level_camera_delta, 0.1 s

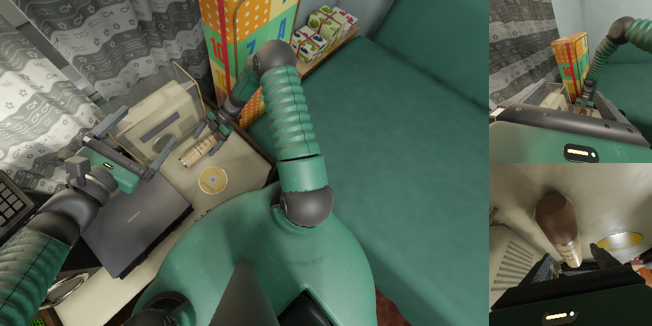R -170 828 402, -59 70 -41, 68 15 -72, 90. L -220 433 252, 32 29 90, 81 40 -42, 110. Camera 879, 0 93 36, 100 0 0

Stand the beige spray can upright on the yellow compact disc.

R493515497501500500480 L500500500500500500500
